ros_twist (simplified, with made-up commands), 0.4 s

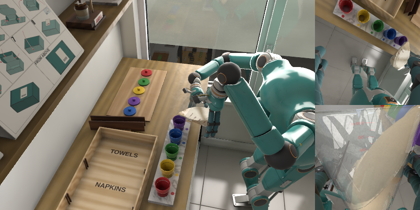R 431 -71 130, 3 99 -15, 54 -14 -83, 109, tips 0 -62 146, 12 65 147, -12 61 147. L 471 247 411, 21 -20 -96, 16 -96 23, 126, tips 0 75 145, 12 -74 147, -12 -74 147. Base. Camera 646 1005 1170, 0 -74 -67, -100 3 -3

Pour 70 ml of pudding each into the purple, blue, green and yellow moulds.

right_twist: {linear: {x: -0.001, y: 0.007, z: 0.002}, angular: {x: 0.00, y: 0.00, z: 0.00}}
right_gripper: {position: 0.094}
right_thumb: {thumb_x: 0.000, thumb_y: 0.000, thumb_z: 0.000}
right_index: {index_x: 0.000, index_y: 0.000, index_z: 0.000}
right_middle: {middle_x: 0.000, middle_y: 0.000, middle_z: 0.000}
left_twist: {linear: {x: 0.000, y: 0.000, z: 0.000}, angular: {x: 0.00, y: 0.00, z: 0.00}}
left_gripper: {position: 0.126}
left_thumb: {thumb_x: 0.000, thumb_y: 0.000, thumb_z: 0.000}
left_index: {index_x: 0.000, index_y: 0.000, index_z: 0.000}
left_middle: {middle_x: 0.000, middle_y: 0.000, middle_z: 0.000}
cmd_vel: {linear: {x: 0.000, y: 0.000}, angular: {z: 0.000}}
